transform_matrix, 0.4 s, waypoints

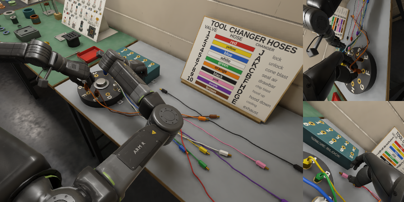R 617 -5 71, 17 -4 -99, 96 -21 17, 24, tips 15 27 124, 24 66 126, 6 66 125, -10 40 66, -22 39 60. L 451 156 92, 26 19 -95, -54 84 2, 6, tips 13 -36 124, 24 -58 126, 6 -56 125, -11 -43 56, -22 -41 51. Base. Camera 53 -390 645, 60 33 -73, 49 -87 0
right matrix: 0.210 0.963 0.166 0.617 0.978 -0.206 -0.043 -0.005 -0.007 0.171 -0.985 0.071; gripper: 0.024; thumb: 0.015 0.027 0.124; index: 0.024 0.066 0.126; middle: 0.006 0.066 0.125; ring: -0.010 0.040 0.066; little: -0.022 0.039 0.060
left matrix: -0.799 -0.541 0.264 0.451 -0.507 0.841 0.189 0.156 -0.324 0.017 -0.946 0.092; gripper: 0.006; thumb: 0.013 -0.036 0.124; index: 0.024 -0.058 0.126; middle: 0.006 -0.056 0.125; ring: -0.011 -0.043 0.056; little: -0.022 -0.041 0.051
base: 0.000 0.000 0.000

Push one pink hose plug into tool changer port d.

right matrix: 0.209 0.963 0.170 0.616 0.978 -0.205 -0.041 -0.005 -0.004 0.174 -0.985 0.061; little: -0.021 0.039 0.060
left matrix: -0.798 -0.541 0.264 0.451 -0.507 0.841 0.189 0.156 -0.324 0.017 -0.946 0.093; gripper: 0.000; thumb: 0.017 -0.053 0.118; index: 0.022 -0.048 0.122; middle: 0.006 -0.050 0.122; ring: -0.011 -0.043 0.055; little: -0.022 -0.042 0.051
